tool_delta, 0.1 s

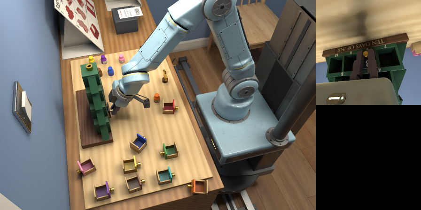R -158 812 596, -45 89 -10, 22 0 -98, 11. Camera 1678, 0 79 61, 100 0 0

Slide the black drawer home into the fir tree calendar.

R495501502500500500489
